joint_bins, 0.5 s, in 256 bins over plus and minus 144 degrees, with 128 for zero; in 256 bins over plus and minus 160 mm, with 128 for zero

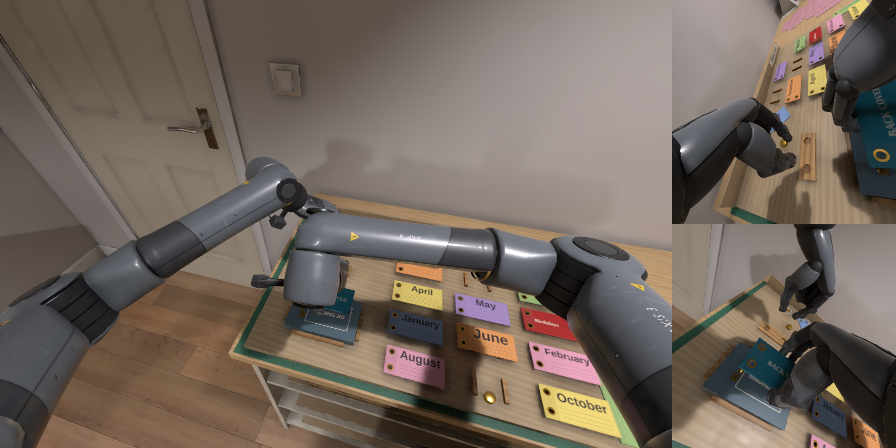R joints 66 33 -69 108 -143 97 -85, 467 37 106, -1 0 -100, 97 -24 -1, 53, tips 17 12 123, 27 82 125, 6 82 124, -13 42 57. L joints 50 41 -46 94 78 -66 -25, 602 45 122, 0 0 -100, -28 96 0, 7, tips 17 -29 123, 25 -63 125, 6 -44 75, -13 -40 67. Torso joints 682. Base. Camera 133 4 622, 73 2 -68, 3 -100 0

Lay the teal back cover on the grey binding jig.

130 127 125 126 129 126 130 102 128 128 128 128 128 128 128 128 128 128 128 128 128 128 128 128 128 128 128 20 128 128 128 128 128 128 128 128 128 128 128 128 129 128 128 128
